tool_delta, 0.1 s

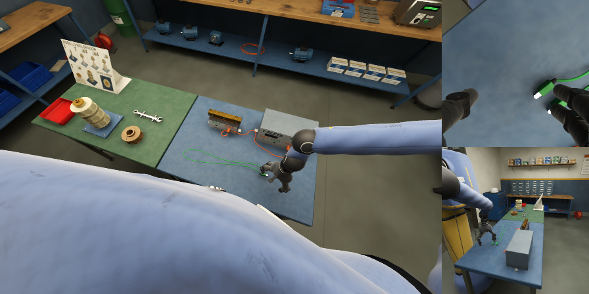R 281 801 205, 0 100 -1, -52 1 85, 105, tips 0 -64 177, 15 63 178, -15 63 178. Base. Camera 864, 0 89 45, 100 0 0

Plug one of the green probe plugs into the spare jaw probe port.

R499499512499500499500t500500500i500500500m500500500 B500500500
